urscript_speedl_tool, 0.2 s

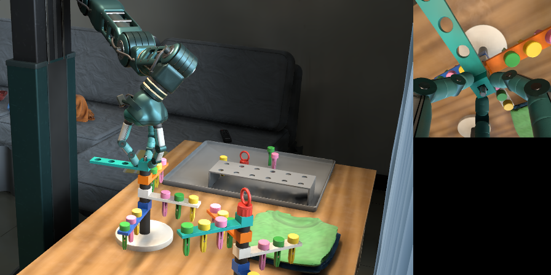R -121 496 1293, -2 100 1, 96 2 27, 26, tips 0 -21 152, 17 10 152, -20 12 152. Base. Camera 702, 1 32 95, 100 -5 0

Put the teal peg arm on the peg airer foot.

speedl(in_tool([-0.003, 0.003, 0.004, 0.00, 0.00, 0.00]), a=5)
rq_move(206)
set_thumb([0.000, -0.011, 0.000])
set_index([0.011, 0.006, 0.001])
set_middle([-0.012, 0.011, 0.002])
set_base([0.000, 0.000, 0.00])
